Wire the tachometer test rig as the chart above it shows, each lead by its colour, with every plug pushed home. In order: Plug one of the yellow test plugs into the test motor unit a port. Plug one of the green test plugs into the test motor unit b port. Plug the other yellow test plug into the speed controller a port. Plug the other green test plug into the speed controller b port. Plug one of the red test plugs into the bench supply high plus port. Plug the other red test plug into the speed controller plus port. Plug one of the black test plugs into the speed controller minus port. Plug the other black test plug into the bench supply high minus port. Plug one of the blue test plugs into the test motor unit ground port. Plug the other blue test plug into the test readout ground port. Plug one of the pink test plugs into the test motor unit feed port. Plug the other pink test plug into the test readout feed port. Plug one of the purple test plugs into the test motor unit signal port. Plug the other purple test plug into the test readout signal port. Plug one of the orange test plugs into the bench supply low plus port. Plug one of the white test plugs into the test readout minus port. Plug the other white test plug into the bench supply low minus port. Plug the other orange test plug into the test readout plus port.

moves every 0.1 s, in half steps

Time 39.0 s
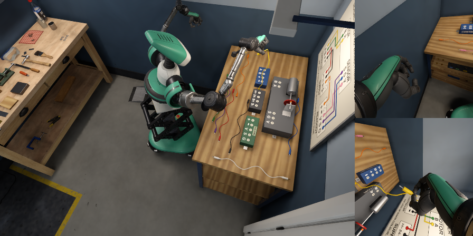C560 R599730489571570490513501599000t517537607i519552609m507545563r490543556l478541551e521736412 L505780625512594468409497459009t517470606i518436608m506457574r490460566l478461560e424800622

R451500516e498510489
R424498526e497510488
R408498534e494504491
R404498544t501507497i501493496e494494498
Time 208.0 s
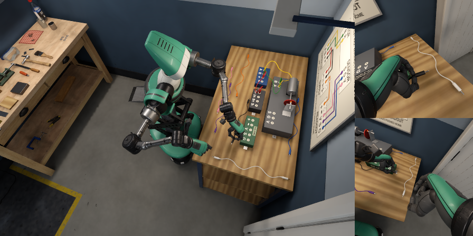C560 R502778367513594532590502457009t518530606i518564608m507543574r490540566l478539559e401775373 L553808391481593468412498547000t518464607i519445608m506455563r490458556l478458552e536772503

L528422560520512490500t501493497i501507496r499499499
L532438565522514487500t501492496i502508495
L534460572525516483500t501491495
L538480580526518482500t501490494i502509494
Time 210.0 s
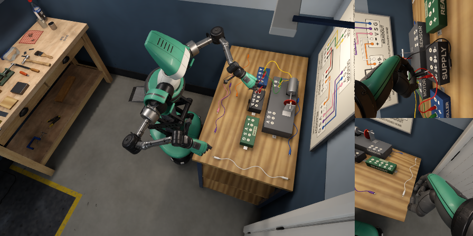C560 R502778367513594532590502457009t518530606i518564608m507543574r490540566l478539559e401775373 L596796479561573530456500590000t517462606i519447608m506455562r489457556l478458551e541760570

L540500588512518469500e460522585
L540510588512518469500e455526581
L541516587511518471500
L540528584510518470500
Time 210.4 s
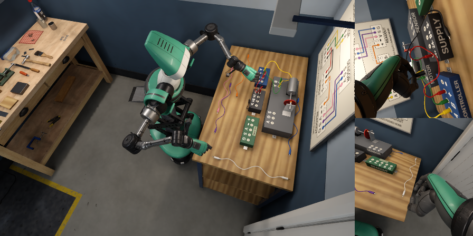C560 R502778367513594532590502457009t518530606i518564608m507543574r490540566l478539559e401775373 L606797500581552526470500595000t517463606i519447608m506455562r489457556l478458551e531765587

L540540581507516470500
L542542565505514476500
L546538546504512481500
L549530518
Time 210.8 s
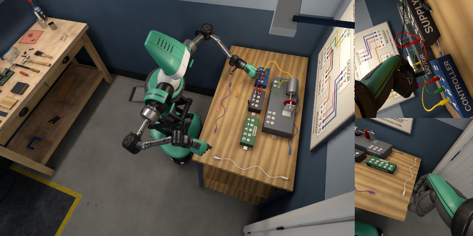C560 R502778367513594532590502457009t518530606i518564608m507543574r490540566l478539559e401775373 L616805512591537519479500598000t517463606i519447608m506455562r489457556l478458551e523772597

L547524497501502496500
L539514487
L530510490
L516502495
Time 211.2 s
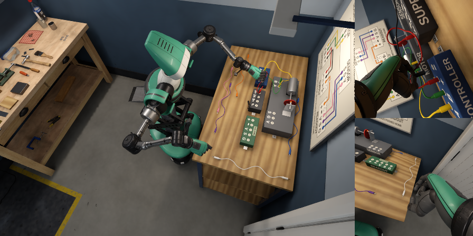C560 R502778366513594532590502457009t518530606i518564608m507543574r490540566l478539559e401775373 L624808510591536519480500598000t517463606i519447608m506455562r489457556l478458551e527773593

hold
hold
hold
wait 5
L504502498496500495500
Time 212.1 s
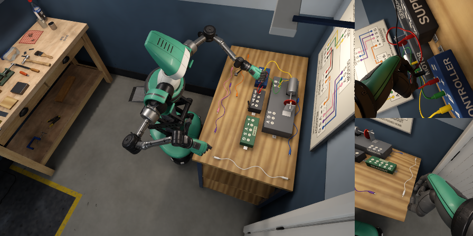C560 R502778367513594532590502457009t518530606i518564608m507543574r490540566l478539559e401775373 L624808510591536519480501598000t517463606i519447608m506455562r489457556l478458551e528773592

L507506498493500490500
L508510496491500489500
L505510496490502490500
L502508497493502492500
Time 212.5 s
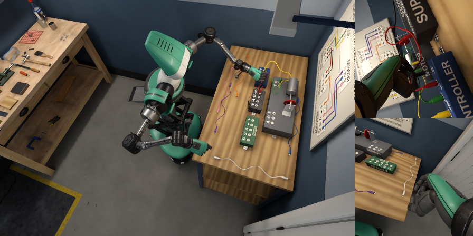C560 R502778367513594532590502457009t518530606i518564608m507543574r490540566l478539559e401775373 L625810509594530516481508598000t517463606i519447608m506455562r489457556l478458551e528777592

L503506500496500495500
L500506500
L500506500
L497508500
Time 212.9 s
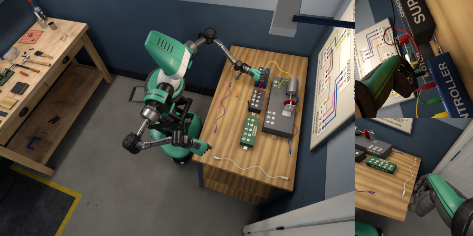C560 R502778367513594532590502457009t518530606i518564608m507543574r490540566l478539559e401775373 L626811509594529516480510598000t517463606i519447608m506455562r489457556l478458551e528778592

L497510500
hold
hold
Lt502496498i501504498m500500502r500500501l501500501
Lm500501503r500501502l501501502
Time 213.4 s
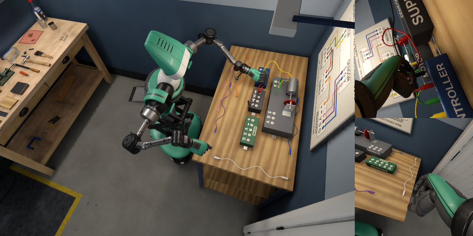C560 R502778367513594532590502457009t518530606i518564608m507543574r490540566l478539559e401775373 L625812509594529516480510598000t516463606i519447608m506455562r489457556l478458551e528779592

L500502500m500501504r500501503
Lt502495497i501505497l501501502
Lt502494497
Lt502493497i501506497
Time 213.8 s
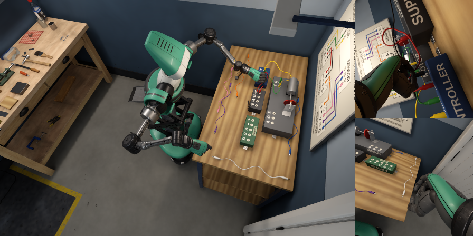C560 R502778367513594532590502457009t518530606i518564608m507543574r490540566l478539559e401775373 L625812509594529516480510598000t516463606i519447608m506456566r490458559l479460554e528779592

Li501507496
L494502501t502492496
L487502501
L487504501t503491495i502508495m500499499r500500499l500499499
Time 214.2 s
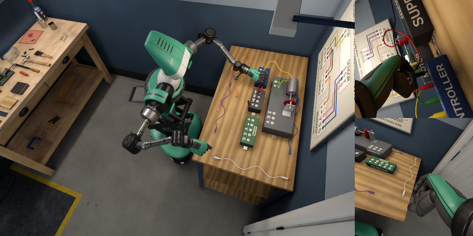C560 R502778367513594532590502457009t518530606i518564608m507543574r490540566l478539559e401775373 L624812509594529516480510598000t516462606i519446608m506456566r490458559l479460554e527779592

L489506502499500502500
L492512501499500504500t502490495i502510494m500499498r500499498e499494502
L496520502501500506500
L499522502502500507500t502489494i501512493m500500498r500499498l500500499
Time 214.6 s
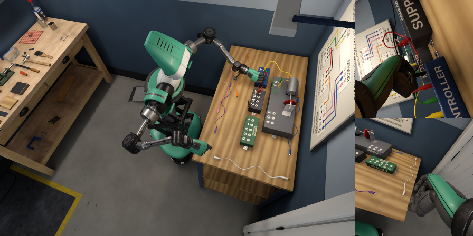C560 R502778367513594532590502457009t518530606i518564608m507543574r490540566l478539559e401775373 L623813509594530516480510598000t516462606i519446608m506455564r490457557l478459553e527778593

L499524502501500508500
L499530502502500511500
L502534501502502511500
L500540503502502511500
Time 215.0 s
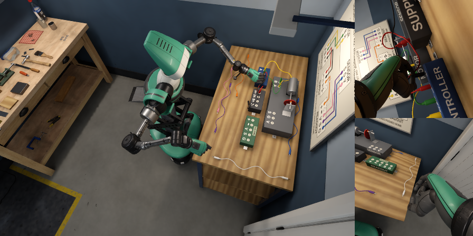C560 R501778367513594532590502457009t518530606i518564608m507543574r490540566l478539559e401775373 L623814509593535515481508598000t513461605i519445609m506455563r490457556l478459552e527778592

L500546503502500511500
L500546503503500510500
L499542504
L499526504
